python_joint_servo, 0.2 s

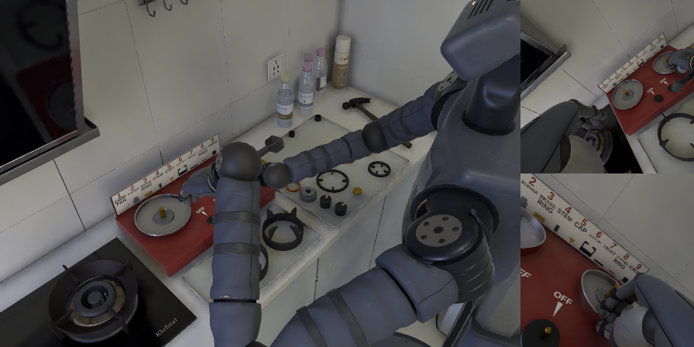R joints 33 25 -57 86 -17 -73 83, 625 -192 77, 33 -16 -93, 84 -39 36, 0, tips 15 41 124, 23 57 126, 6 56 126, -10 43 56, -22 42 51. L joints 63 46 -46 123 61 -92 38, 494 150 365, 0 0 -100, -91 41 0, 96, tips 15 12 123, 21 -106 124, 4 -106 125, -13 -107 122, -28 -104 102. Torso joints 803. Base. Camera 158 682 1026, 30 -68 -67, -93 -38 -3
right.servo_j([0.580, 0.442, -1.002, 1.504, -0.295, -1.278, 1.452])
right.gripper.move(0.000)
right.move_thumb(0.015, 0.041, 0.124)
right.move_index(0.023, 0.057, 0.126)
right.move_middle(0.006, 0.056, 0.126)
right.move_ring(-0.010, 0.043, 0.056)
right.move_little(-0.022, 0.042, 0.051)
left.servo_j([1.099, 0.800, -0.800, 2.154, 1.066, -1.599, 0.666])
left.gripper.move(0.096)
left.move_thumb(0.015, 0.012, 0.123)
left.move_index(0.021, -0.106, 0.124)
left.move_middle(0.004, -0.106, 0.125)
left.move_ring(-0.013, -0.107, 0.122)
left.move_little(-0.028, -0.104, 0.102)
torso.move(0.803)
base.move(0.000, 0.000, 0.000)

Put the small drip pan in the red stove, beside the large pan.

right.servo_j([0.579, 0.445, -1.002, 1.506, -0.296, -1.278, 1.453])
right.gripper.move(0.006)
right.move_thumb(0.015, 0.036, 0.123)
right.move_index(0.023, 0.060, 0.125)
right.move_middle(0.006, 0.059, 0.125)
base.move(0.000, 0.000, 0.001)
